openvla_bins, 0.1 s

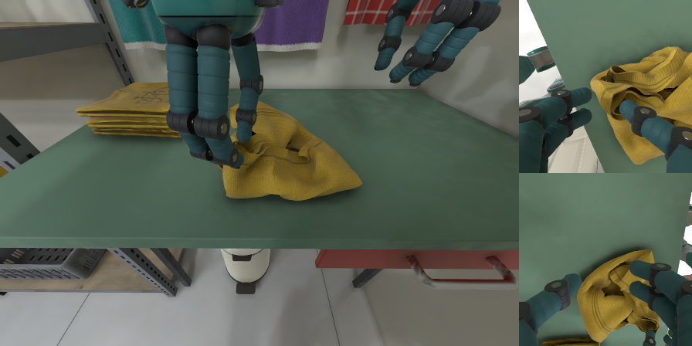R 168 -135 214, -13 74 66, -7 66 -75, 46, tips 0 -32 145, 12 31 147, -12 31 147. L -26 -34 184, 0 74 67, 36 -62 69, 27, tips 0 23 145, 12 -21 147, -12 -21 147. Base. Head 0 42. Camera 1045, 0 -74 -67

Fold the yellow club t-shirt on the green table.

128 128 128 128 128 128 94 128 128 128 128 128 128 128 128 128 128 130 130 128 128 128 54 128 128 128 128 128 128 128 128 128 128 128 128 128 128
